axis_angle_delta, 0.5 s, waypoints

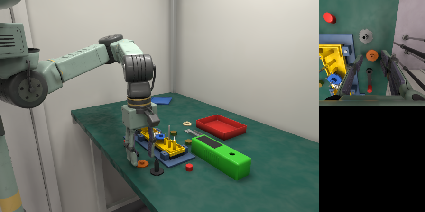R 396 -313 36, 1 0 -100, -95 31 -1, 48. Base. Camera -29 -739 376, 73 61 -31, 64 -77 -2

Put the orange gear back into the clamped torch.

position: 0.0 0.0 -1.9; rotation: -0.04 0.06 1.00 0.5; gripper: 2.5
base: 0.0 0.0 0.0
